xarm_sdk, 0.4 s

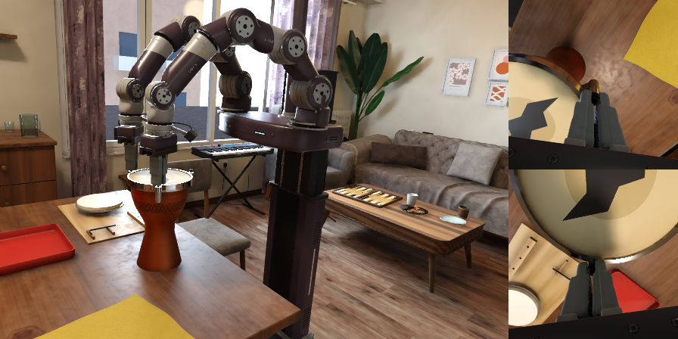R 514 -96 292, 0 1 -100, 64 76 1, 8. L 515 81 293, 0 -2 -100, 90 43 0, 8. Base. Camera 945 935 575, -65 -72 -24, -75 65 8
right.set_servo_cartesian([513.8, -96.0, 292.3, 179.5, -0.3, 139.9])
right.set_gripper_position(69)
left.set_servo_cartesian([514.9, 81.0, 293.4, -179.9, 0.9, 115.5])
left.set_gripper_position(69)
base.move(0.0, 0.0, 0.0)

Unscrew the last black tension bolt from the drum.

right.set_servo_cartesian([514.8, -97.2, 292.4, 179.7, 0.5, 192.3])
right.set_gripper_position(4)
left.set_servo_cartesian([514.3, 82.4, 293.5, -179.5, 0.2, 168.1])
left.set_gripper_position(4)
base.move(0.1, 0.0, 0.0)
